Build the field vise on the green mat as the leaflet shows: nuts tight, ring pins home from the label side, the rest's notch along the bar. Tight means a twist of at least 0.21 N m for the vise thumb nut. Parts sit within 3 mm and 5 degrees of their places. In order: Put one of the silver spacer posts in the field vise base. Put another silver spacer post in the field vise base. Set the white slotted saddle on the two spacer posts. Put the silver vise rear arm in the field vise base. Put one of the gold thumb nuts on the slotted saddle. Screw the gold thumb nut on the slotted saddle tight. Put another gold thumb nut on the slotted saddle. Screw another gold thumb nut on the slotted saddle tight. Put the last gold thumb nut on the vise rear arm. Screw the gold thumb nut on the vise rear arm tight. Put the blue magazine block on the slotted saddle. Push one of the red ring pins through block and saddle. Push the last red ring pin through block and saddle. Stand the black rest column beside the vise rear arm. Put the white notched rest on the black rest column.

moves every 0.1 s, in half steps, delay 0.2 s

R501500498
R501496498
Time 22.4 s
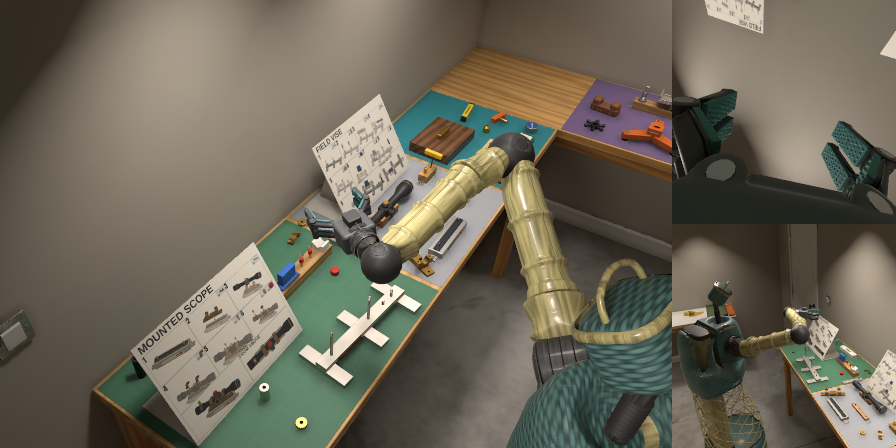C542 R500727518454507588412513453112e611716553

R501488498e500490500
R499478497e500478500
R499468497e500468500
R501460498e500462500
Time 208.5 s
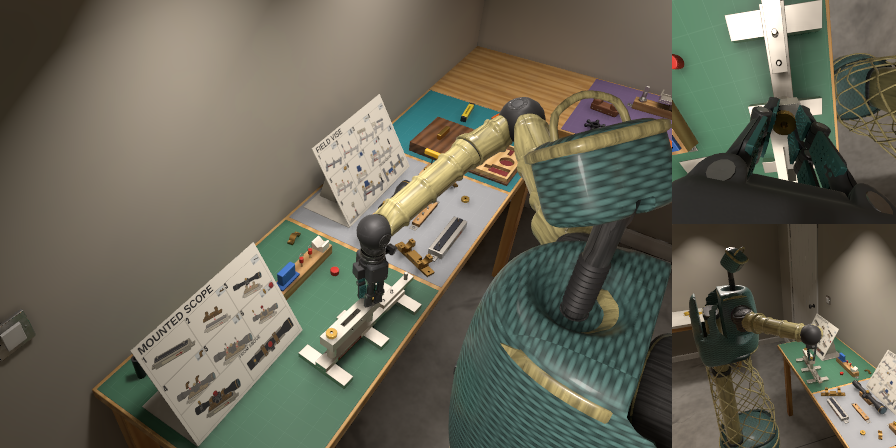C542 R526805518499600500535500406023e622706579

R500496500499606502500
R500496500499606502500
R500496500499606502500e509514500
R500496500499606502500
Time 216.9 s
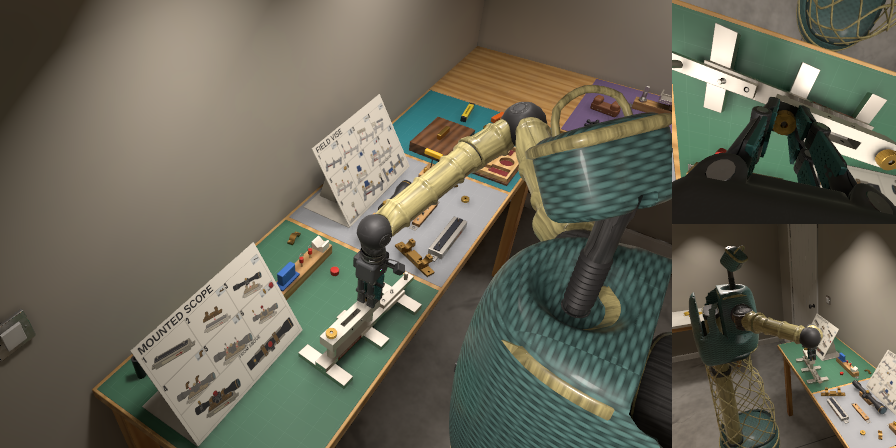C542 R526806518499600499443499418023e624709579

hold
hold
hold
hold
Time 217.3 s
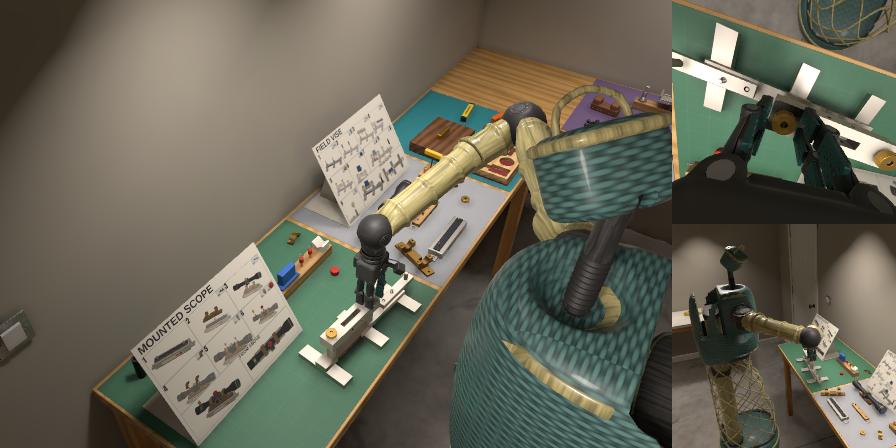C542 R526805518499600499444499417044e624709579

hold
R500494500
R500480500
R499466497
R499454497
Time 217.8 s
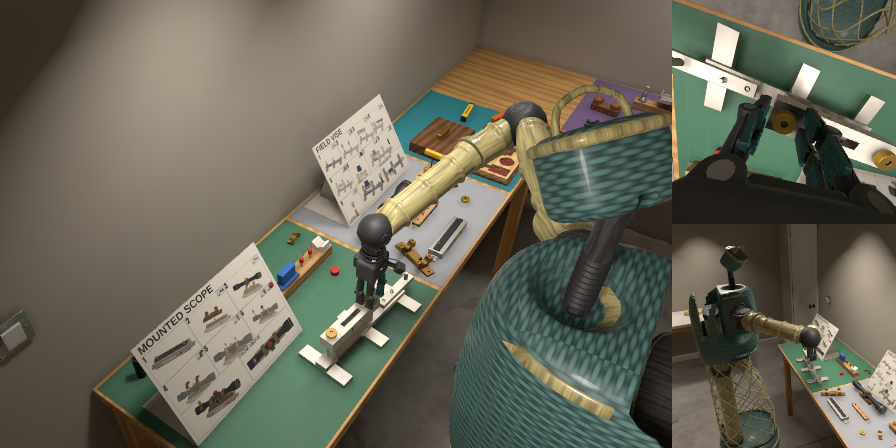C542 R526804518499600499444499417044e624708579

R498450499
R498458499
R500472500
R500488500
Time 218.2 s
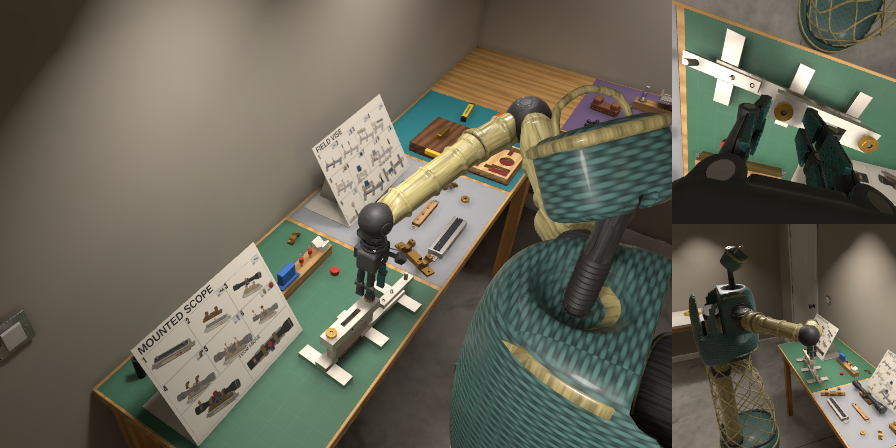C542 R526795518499600499444498417044e626705579

hold
R499500497
hold
B500500498
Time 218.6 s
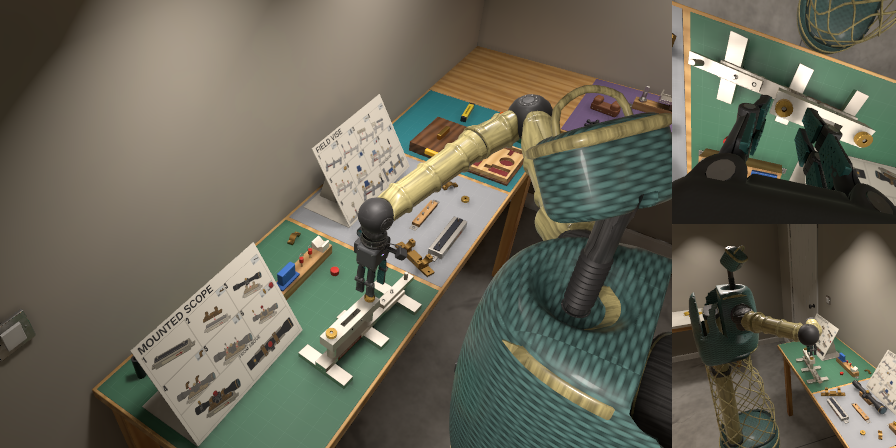C542 R526793518499600499444499417044e627704579

B500500488
B500500472
R504498502500502500500 B500500456
B500500443
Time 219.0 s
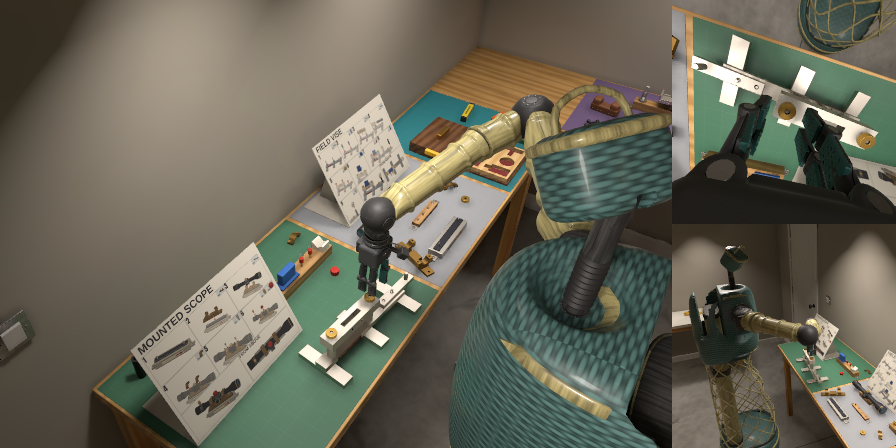C542 R530793521499600499441499419044e634704578

R504498500 B500500436
B500500434
B500500438
B500500447
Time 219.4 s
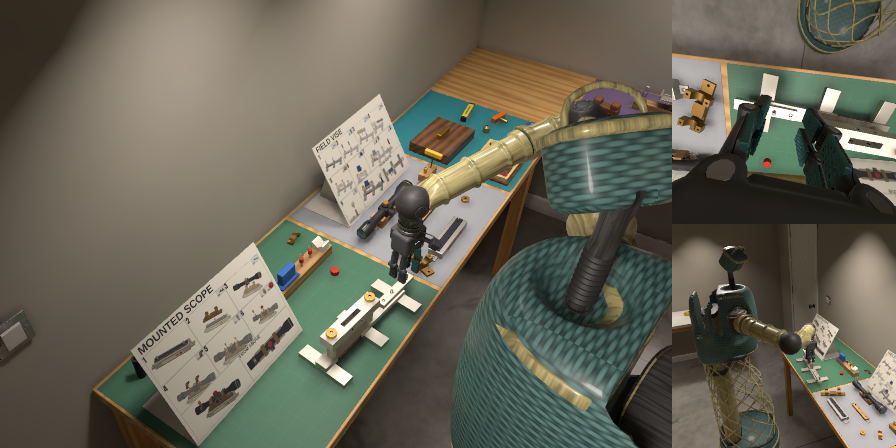C542 R553792531499600499429499430044e658704572

B500500459
R496500498 B500500476
hold
R494500499
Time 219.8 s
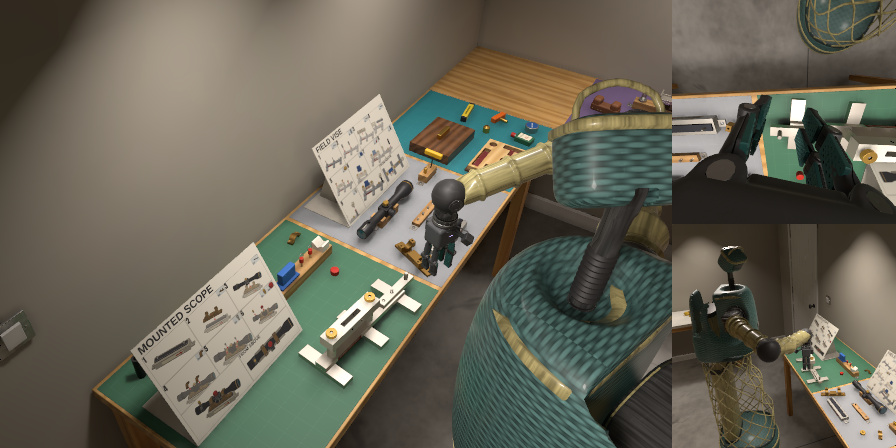C542 R574792538498600500419498441044e689704560

hold
hold
hold
R502484508
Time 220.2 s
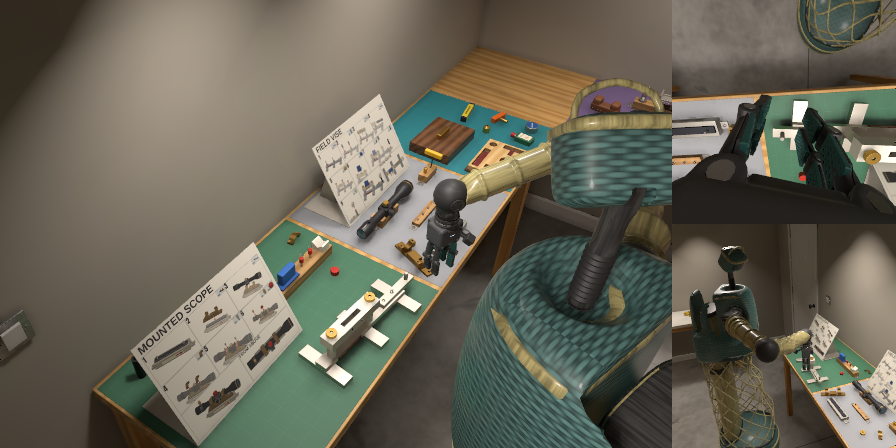C542 R573792538499600500419499441044e689704560

R507472522500500500503
R517480552
R530500580
R535510596
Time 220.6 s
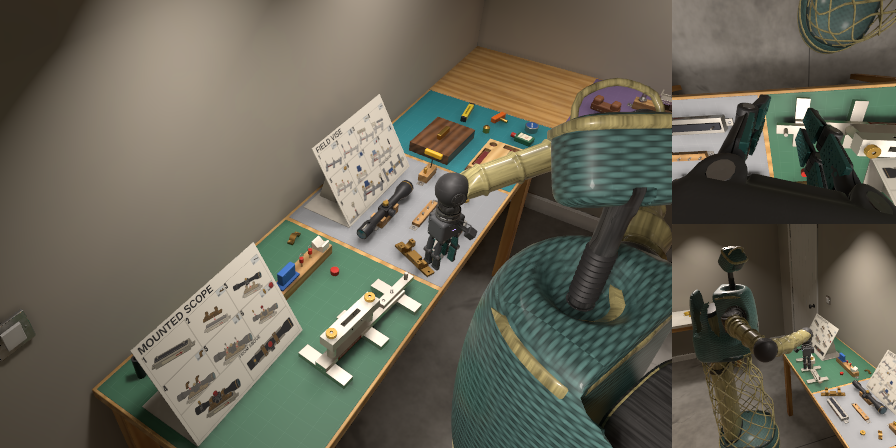C542 R574789541499600500419499441047e690703560

R536514599501500498500
R534514598e525510486
R535516596e527510487
R537516595e522510489
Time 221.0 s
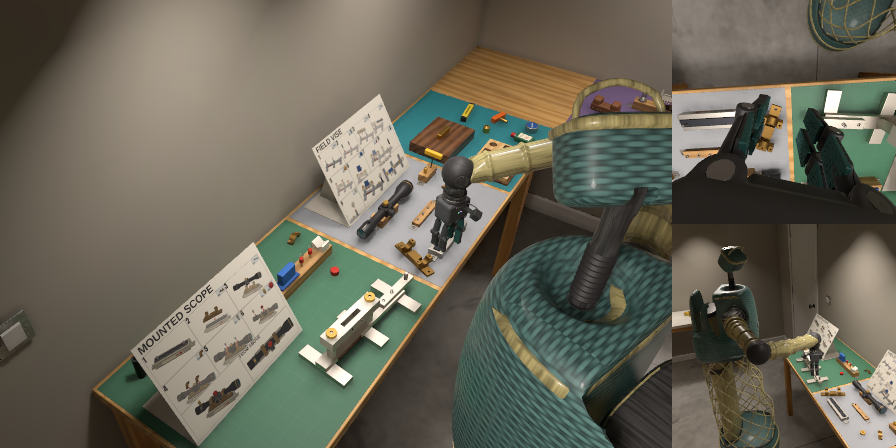C542 R583791565499600499419499441047e700704555

R537516597e513506493
R537520597501500498500
R534518598
R535518596
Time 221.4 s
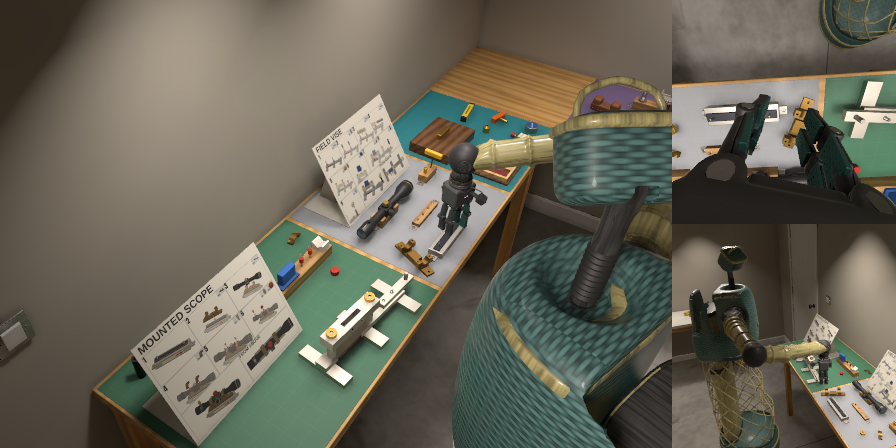C542 R590795583499600499419499441047e703705554

R535516596
R535516596
R535518596
R534518598e481508510
